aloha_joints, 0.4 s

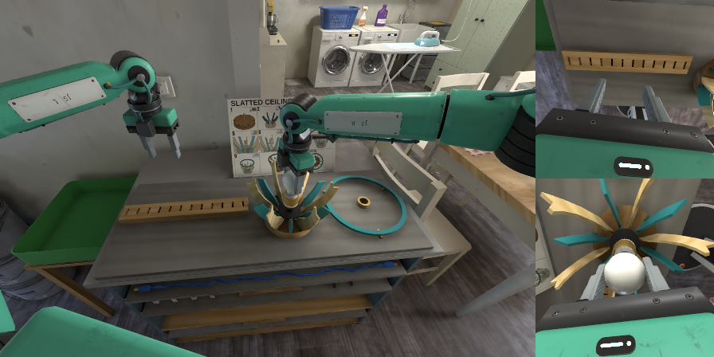R joints 105 6 -108 82 -73 77 -54, 593 65 174, 0 0 -100, -81 -58 0, 55. L joints 111 68 -102 104 -81 95 -133, 544 415 249, -1 0 -100, 20 -98 0, 58. Torso joints 667. Base. Head 14 42. Camera 137 23 604, 72 18 -68, 24 -97 0
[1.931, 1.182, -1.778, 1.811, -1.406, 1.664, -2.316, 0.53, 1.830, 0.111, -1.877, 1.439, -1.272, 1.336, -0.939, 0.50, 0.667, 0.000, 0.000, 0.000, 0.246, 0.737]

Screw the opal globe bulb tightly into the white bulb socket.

[1.931, 1.182, -1.778, 1.810, -1.406, 1.664, -2.317, 0.53, 1.890, 0.090, -1.961, 1.438, -1.194, 1.271, -0.081, 0.46, 0.667, 0.000, 0.000, 0.000, 0.245, 0.737]
